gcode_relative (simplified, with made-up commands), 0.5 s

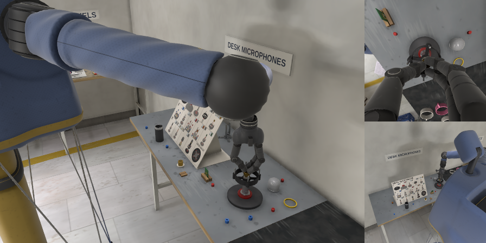R 636 -500 148, 3 -2 -100, 82 -58 4, 0, tips 0 -9 176, 15 7 176, -15 10 176. Base. Camera -54 -1106 797, 49 74 -45, 82 -57 -3

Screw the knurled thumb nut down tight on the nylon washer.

G91 G1 X1.6 Y-1.6 Z13.6 A0.2 B0.1 C14.4 S4.3
M100 (thumb) 0.0 -12.0 2.1
M100 (index) 0.0 9.3 1.5
M100 (middle) 0.0 7.4 1.3
